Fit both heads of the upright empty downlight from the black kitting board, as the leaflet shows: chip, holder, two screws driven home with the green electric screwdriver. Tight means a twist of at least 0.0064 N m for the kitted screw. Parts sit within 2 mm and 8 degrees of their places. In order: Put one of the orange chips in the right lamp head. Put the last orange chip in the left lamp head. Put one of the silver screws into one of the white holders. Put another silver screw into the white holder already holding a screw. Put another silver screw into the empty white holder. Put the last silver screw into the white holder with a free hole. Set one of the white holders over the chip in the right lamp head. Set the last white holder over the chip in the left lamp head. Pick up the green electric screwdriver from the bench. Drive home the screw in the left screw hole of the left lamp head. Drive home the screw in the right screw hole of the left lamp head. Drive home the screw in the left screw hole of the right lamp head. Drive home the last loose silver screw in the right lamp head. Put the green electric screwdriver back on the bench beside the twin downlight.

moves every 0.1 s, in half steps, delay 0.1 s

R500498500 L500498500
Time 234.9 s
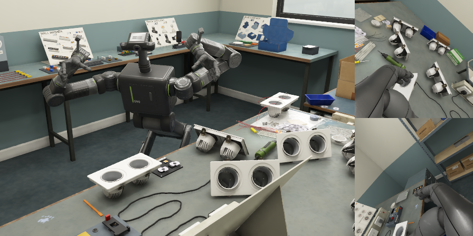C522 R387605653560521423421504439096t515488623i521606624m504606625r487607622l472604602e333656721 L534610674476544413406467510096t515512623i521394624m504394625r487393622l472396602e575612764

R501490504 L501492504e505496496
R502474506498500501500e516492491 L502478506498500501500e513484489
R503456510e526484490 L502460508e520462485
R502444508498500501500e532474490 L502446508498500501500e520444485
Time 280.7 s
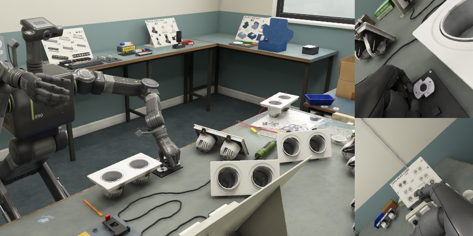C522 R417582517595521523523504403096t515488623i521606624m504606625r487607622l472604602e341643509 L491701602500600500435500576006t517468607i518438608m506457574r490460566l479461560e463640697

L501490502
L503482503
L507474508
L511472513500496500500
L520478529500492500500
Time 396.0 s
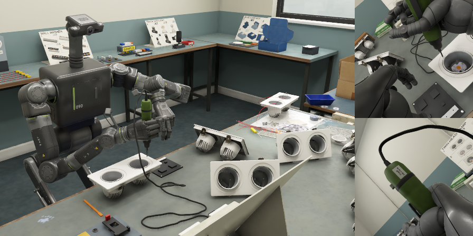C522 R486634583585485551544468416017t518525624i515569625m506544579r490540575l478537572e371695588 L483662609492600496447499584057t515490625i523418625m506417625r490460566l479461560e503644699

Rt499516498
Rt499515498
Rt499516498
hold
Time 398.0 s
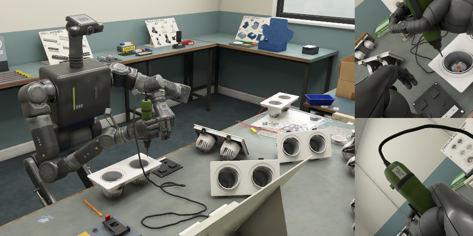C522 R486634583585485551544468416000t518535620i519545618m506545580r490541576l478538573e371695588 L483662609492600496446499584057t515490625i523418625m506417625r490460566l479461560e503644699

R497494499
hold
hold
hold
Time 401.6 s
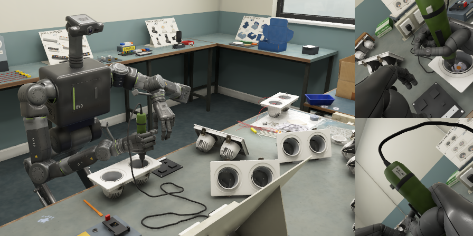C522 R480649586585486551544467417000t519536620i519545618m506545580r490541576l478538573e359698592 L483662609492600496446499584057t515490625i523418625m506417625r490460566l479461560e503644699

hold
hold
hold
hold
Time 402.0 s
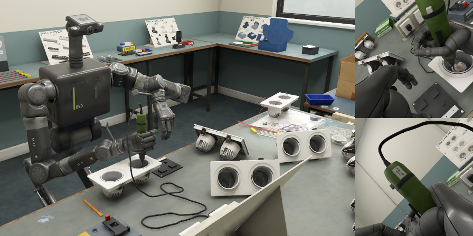C522 R480649586585486551544467417000t519536620i519545618m506545580r490541576l478538573e359698592 L483662609492600496447499584057t515490625i523418625m506417625r490460566l479461560e503644699

hold
hold
hold
hold
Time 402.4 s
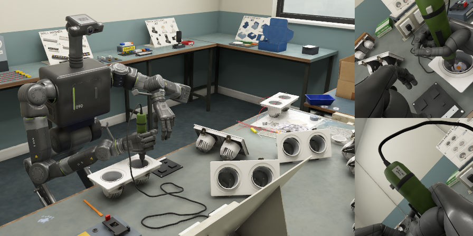C522 R480649586585486551544467417000t519536620i519545618m506545580r490541576l478538573e359698592 L483662609492600496446499584057t515490625i523418625m506417625r490460566l479461560e503644699

R498500501
R496504501
R496506501
R496504499
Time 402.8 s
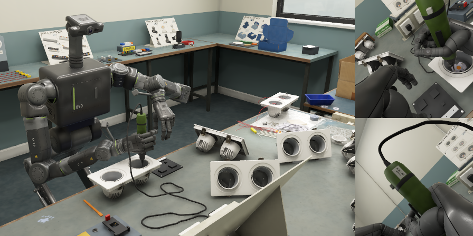C522 R480650586585486551544467417000t519536620i519545618m506545580r490541576l478538573e359699592 L483662609492600496446499584057t515490625i523418625m506417625r490460566l479461560e503644699

R498502501
R498502501
hold
R498500501
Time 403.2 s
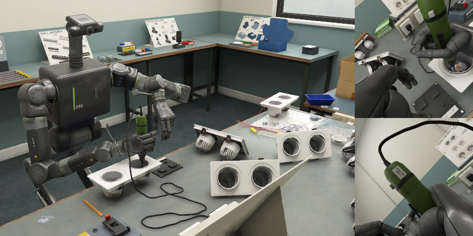C522 R480651586585486551544467417000t519536620i519545618m506545580r490541576l478538573e358699592 L483662609492600496446499584057t515490625i523418625m506417625r490460566l479461560e503644699

R498500501
R498500501
R498500501
R498500501
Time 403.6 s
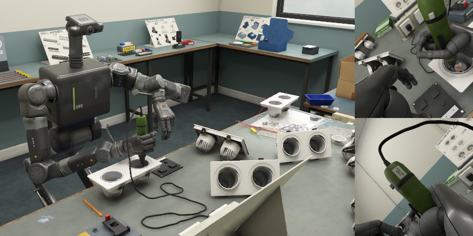C522 R480652586585486551544467417000t519536620i519545618m506545580r490541576l478538573e358699592 L483662609492600496446499584057t515490625i523418625m506417625r490460566l479461560e503644699

hold
hold
Rt502526489
hold
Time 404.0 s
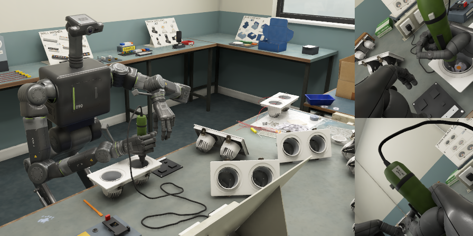C522 R480652586585487551545467417000t519536620i519545618m506545580r490541576l478538573e358698591 L483662609492600496446499584057t515490625i523418625m506417625r490460566l479461560e503644699

Rt501519494i501493497m500499497r500499495l501500493
R497496499t500507498i500498499m500499498r500499497l501499498
R497492499t500499500i500501500m500499499r500499499l500500499
R498482501m500499499l500500499
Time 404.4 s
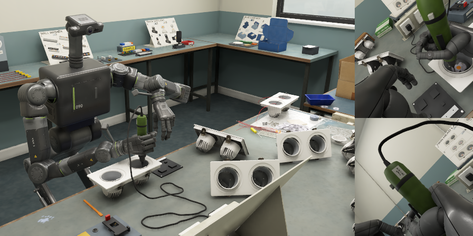C522 R480652586585488551545467417000t519533620i519545618m506546581r489541577l478538574e358699591 L483662609492600496446499584057t515490625i523418625m506417625r490460566l479461560e503644699

R496472501t499501500i500503501
R496462501t499502500i500503501
R496460501t497498501i499512504m500499497l500499495
R498460501t495490503i497524506m501497495r500501493l501499492
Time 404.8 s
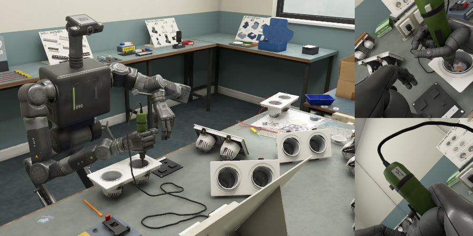C522 R480648586585487551545467417005t520527621i519548619m506545582r489541578l477539574e360698592 L483662609492600496447499584057t515490625i523418625m506417625r490460566l479461560e503644698

R498460501t494482503i497529506m501497494r501499492l501501487
R498460501t494478501i498527503m501497493r501499487l502500486
R496460501t494476499i499523501m501497493r501499487l503501485
R496462501t495483498m500499493r501499488l503502482
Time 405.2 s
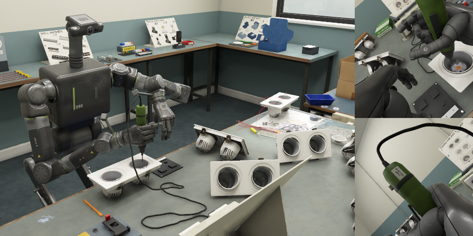C522 R480640586585487551544467417044t516503624i516581626m506544580r490540576l477539572e363698592 L483662609492600496446499584057t515490625i523418625m506417625r490460566l479461560e503644699

R497462499t495491499i499508500m500499492r501500487l502503482
R497468499t496499500m500499492r500500486l503502483
R498478501t496503501m500499491r500501485l503502483
R496486501t497505501l504502482
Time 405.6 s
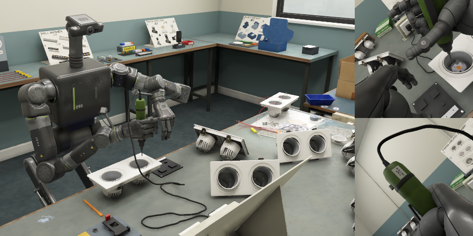C522 R480634586585487551544467417062t514491623i515593626m506543579r490540575l477539571e367697591 L483662609492600496446499584057t515490625i523418625m506417625r490460566l479461560e503644699

Rt497506501m501499490r500502484
Rt498508501m501500490r500502483l504502481
R498498501t498508501m501500489l504501481
Rt499508501r500502482l504501480
Rt500503501i500497500m500500494r500501488l503501486
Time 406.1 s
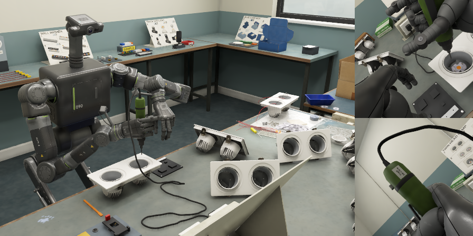C522 R480633586585486551544467417058t514496624i515593626m506543578r490539575l477539570e368697592 L483662609492600496446499584057t515490625i523418625m506417625r490460566l479461560e503644699

R497496497t500501501i500491500m500500496r500501490l502500488
R496496493i501490500r500501491l502500489
R494496489t499503501i500491500l502500489
R494496487i500490500
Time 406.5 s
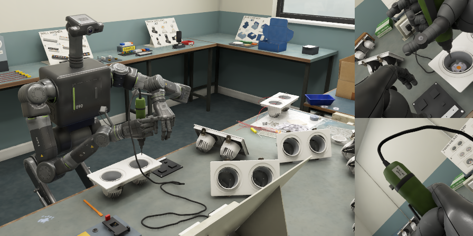C522 R480634585585486551544467417057t516493623i515585626m506544579r490539575l477539571e367697591 L483662609492600496446499584057t515490625i523418625m506417625r490460566l479461560e503644699

R493496485t499505501i500489500
R493498483i500489499
R495498483t499515502i501493498
R495498483t499529502i502484496
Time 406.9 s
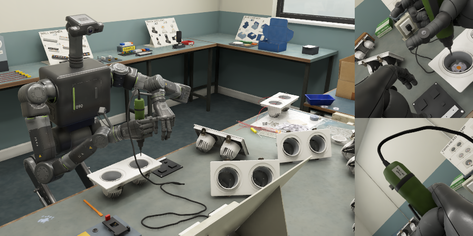C522 R479634582585486551544467417049t517493623i515571625m506544579r490540575l477539571e366696587 L483662609492600496446499584057t515490625i523418625m506417625r490460566l479461560e503644699

R495496483t500543498i504474490
R493496483t500542496i504474489
R493496483i502485494
R493498485t499523497i500498500
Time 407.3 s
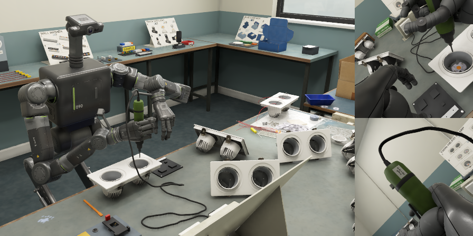C522 R479634579585486551544467417012t519518624i519547616m506544579r490540576l477540571e365695585 L483662609492600496446499584057t515490625i523418625m506417625r490460566l479461560e503644699

R493498485t499518498i499503503
R494496489t499510500i499507503
R495496491t498501502i498511505
Rt498494502i498516506
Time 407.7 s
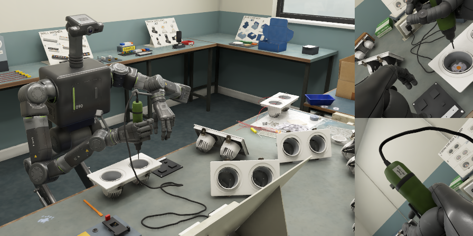C522 R478634576585486551544467417007t519523623i519546617m506544579r490540576l477540571e363694582 L483662609492600496446499584057t515490625i523418625m506417625r490460566l479461560e503644699

Rt496495501i497519506m500500496
R498496501t496512499m500500495r500500489l502500487
Rt496519499i498507502m500500494r500501488l502500486
Rt496521499r500501487l502500485
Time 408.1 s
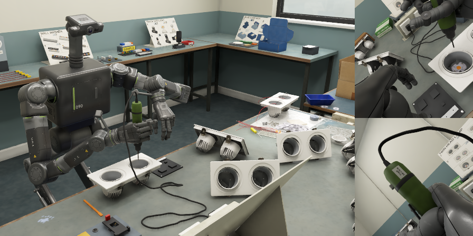C522 R478634576585486551544467417030t517511625i516567625m506544579r490540576l477540571e363694581 L483662609492600496446499584057t515490625i523418625m506417625r490460566l479461560e503644699

Rt496520498m500500493r500501486l502500484
Rt496520498r500501485l501501483
Rt496520498m500500493r500502484l501501482
Rt497520498m501500492r500502483l501502481
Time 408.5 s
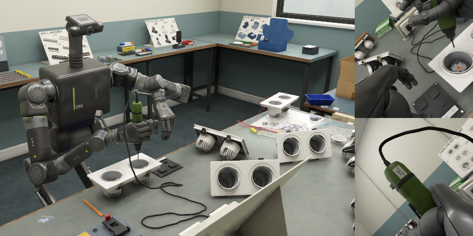C522 R478634576585486551544467417023t516519624i515569625m506545579r490540575l477540571e363694581 L483662609492600496446499584057t515490625i523418625m506417625r490460566l479461560e503644699

Rt497512499i500499500m501499492r500502484l502501482
Rt499503500i500494500m500499494r500500489l502500487
Rt499500500i501489500m500499495r500500490l502499488
Rt500509499i501495498l502499489
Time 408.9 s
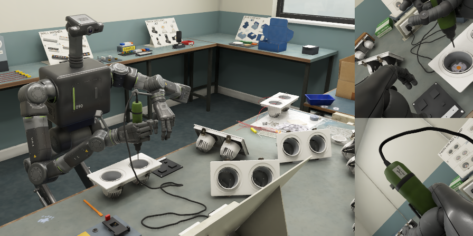C522 R478634576585486551544467417023t516517624i515565626m506545579r490540575l477540571e363694581 L483662609492600496446499584057t515490625i523418625m506417625r490460566l479461560e503644699

Rt500525496i502487495m500499495r500500491
Rt501539490i504478488
Rt502541486i505474486
Rt501533488i503484491
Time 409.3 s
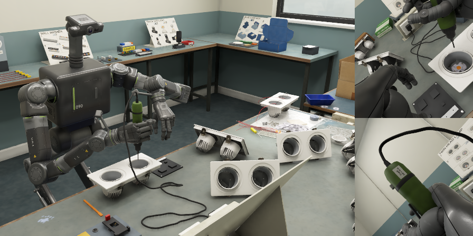C522 R478634576585486551544467417006t518526622i518550620m506545579r490540576l477540571e363694581 L483662609492600496446499584057t515490625i523418625m506417625r490460566l479461560e503644699

Rt500526491i501495498
hold
Ri501494497
hold
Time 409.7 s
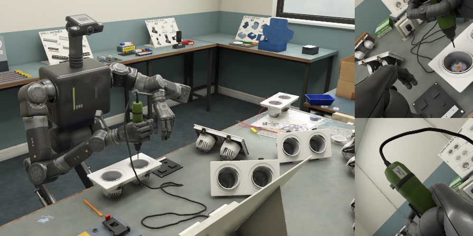C522 R478634576585486551544467417000t519533620i519543617m506545579r490540576l477540571e363694581 L483662609492600496446499584057t515490625i523418625m506417625r490460566l479461560e503644699

hold
Ri501493496
hold
hold
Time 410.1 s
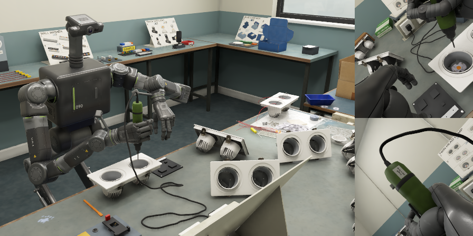C522 R478634576585486551544467417000t519534620i519543617m506545579r490540576l477540571e363694581 L483662609492600496446499584057t515490625i523418625m506417625r490460566l479461560e503644699

hold
hold
hold
hold
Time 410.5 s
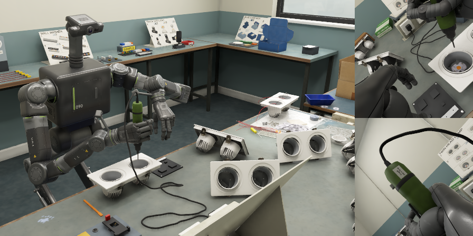C522 R478634576585486551544467417000t519534620i519543617m506545579r490540576l477540571e363694581 L483662609492600496446499584057t515490625i523418625m506417625r490460566l479461560e503644699

hold
hold
hold
hold
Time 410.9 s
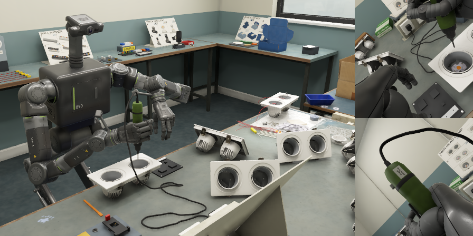C522 R478634576585486551544467417000t519534620i519543617m506545579r490540576l477540571e363694581 L483662609492600496446499584057t515490625i523418625m506417625r490460566l479461560e503644699

Rt501525490
hold
hold
hold
